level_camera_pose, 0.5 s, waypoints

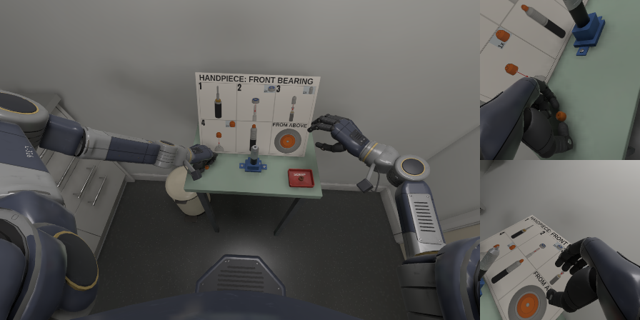R 233 491 384, -47 71 52, -47 -71 53, 40, tips 15 19 124, 21 74 126, 4 74 125, -13 75 122, -28 77 110. L -131 693 391, 0 100 0, -68 0 -73, 15, tips 18 -26 107, 17 -68 108, 6 -44 74, -10 -40 66, -21 -39 60. Base. Head 3 58. Camera 693, 0 85 52, 100 0 0
R558623346453571552453429553040t500500500i500500500m500500500r500500500l500500500 L467673348500600500432500427015t500500500i500500500m500500500r500500500l500500500 B500500500 E500500

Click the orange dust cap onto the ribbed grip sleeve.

R558623346453571552452430553040m500501501r500499500 L467674348500600500432500427008t500496500i501505500l499500500
